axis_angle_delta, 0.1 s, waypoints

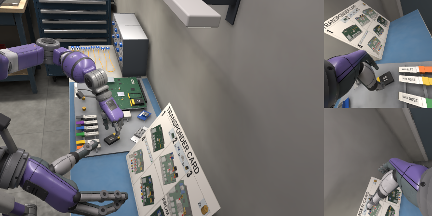R 421 -356 413, 86 43 -27, 35 -89 -30, 96, tips 15 -12 123, 21 106 124, 4 106 125, -13 107 122. L 486 116 65, 1 0 -100, -57 82 0, 30, tips 15 -16 125, 15 -78 125, 6 -44 74, -10 -40 66. Base. Camera 397 -669 815, 28 74 -61, 96 -26 11

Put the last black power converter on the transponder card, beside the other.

right position: 0.0 0.0 -0.1; rotation: 0.15 0.95 -0.28 0.1
left position: 0.1 -0.1 -0.5; rotation: -0.02 0.03 -1.00 1.9; gripper: 3.0; thumb: 0.0 0.0 0.0; index: -0.1 -0.1 0.0; middle: 0.0 0.0 0.0; ring: 0.0 0.0 0.0
base: 0.0 0.0 0.0
